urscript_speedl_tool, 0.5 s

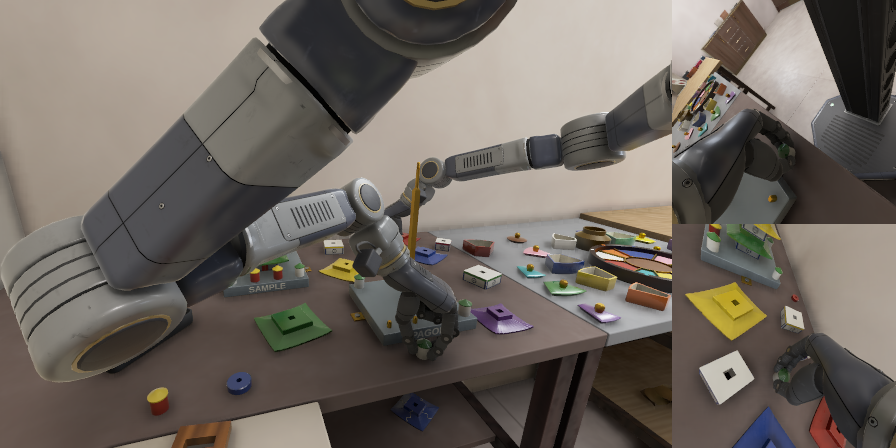R 135 314 814, 0 100 0, -95 0 32, 10, tips 14 33 124, 24 56 125, 7 61 125, -10 43 56, -22 42 51. L 135 316 409, 0 100 1, -99 0 15, 11, tips 15 -33 124, 24 -58 125, 6 -59 125, -9 -40 60, -21 -40 54. Camera 334, 0 29 96, 100 -1 0

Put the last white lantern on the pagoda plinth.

speedl(in_tool([0.000, 0.000, 0.000, 0.00, 0.00, 0.00]), a=5) # right
rq_move(255) # right
set_thumb([0.000, -0.011, 0.008]) # right
set_index([0.001, 0.006, 0.003]) # right
set_middle([0.001, 0.008, 0.004]) # right
set_ring([0.000, 0.000, 0.000]) # right
set_little([0.000, 0.000, 0.000]) # right
speedl(in_tool([-0.022, 0.031, -0.081, 0.00, 0.00, 0.00]), a=5) # left
rq_move(255) # left
set_thumb([0.000, 0.000, 0.000]) # left
set_index([0.000, 0.000, 0.000]) # left
set_middle([0.000, 0.000, 0.000]) # left
set_ring([-0.002, -0.002, -0.005]) # left
set_little([0.000, -0.002, -0.004]) # left
